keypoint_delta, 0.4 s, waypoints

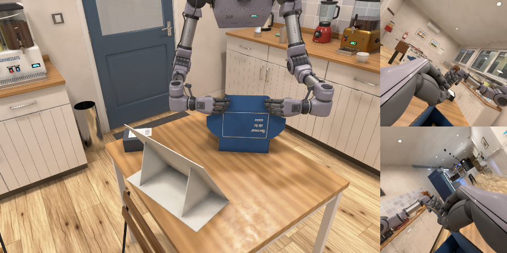R 142 541 1126, 91 19 36, 40 -29 -87, 2, tips 16 39 123, 21 56 125, 5 56 125, -11 51 122, -29 52 109. L 326 540 1099, -77 19 61, 64 29 71, 3, tips 15 -36 124, 21 -54 125, 5 -54 126, -11 -48 120, -29 -50 109. Base. Camera 810, -2 51 86, 100 4 0

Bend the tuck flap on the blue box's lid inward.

R505485523496540479494535491t504530485i498481491m500490495r501496498l500500500 L502486524497540477503534489t504466483i499516493m500512494r500502499l500500500 B500500500
